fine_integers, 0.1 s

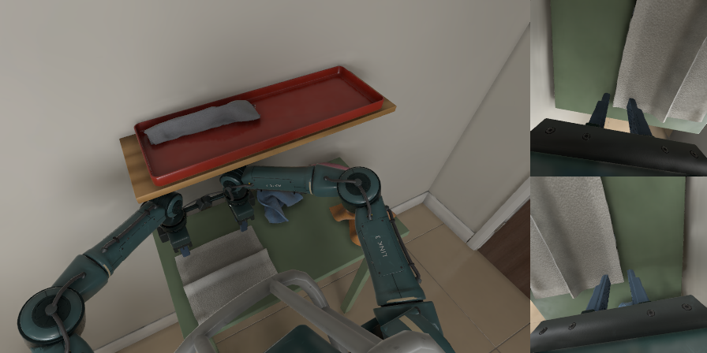R 551 -109 52, 0 0 -100, 100 1 0, 31. L 548 68 52, 0 1 -100, -100 0 0, 31. Base. Camera 53 44 836, 60 -29 -75, -44 -90 -1
55130,-10882,5222,22064,22339,-57,3123,54826,6798,5205,-22173,22155,68,3119,0,0,0

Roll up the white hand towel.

54271,-10856,3472,22082,22351,-105,3123,54117,6796,3406,-22177,22141,54,3119,11,0,0
